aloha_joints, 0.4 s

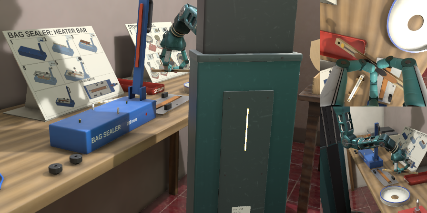R joints -7 0 104 23 -60 150, 464 95 94, 14 9 -99, -82 -55 -16, 11, tips 0 -6 129, 15 9 136, -15 9 135. Torso joints 807. Base. Camera -932 273 326, 96 -9 -26, -10 -100 0
[-0.124, -0.005, 1.822, 0.401, -1.045, 2.617, 0.08, 0.000, -0.006, 0.129, 0.015, 0.009, 0.136, -0.015, 0.009, 0.135, 0.807, 0.000, 0.000, 0.000]

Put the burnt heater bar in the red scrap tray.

[-0.269, 0.215, 1.509, 0.478, -0.965, 2.513, 0.00, 0.000, -0.006, 0.129, -0.001, -0.001, 0.122, 0.001, -0.001, 0.122, 0.807, 0.000, 0.000, 0.000]
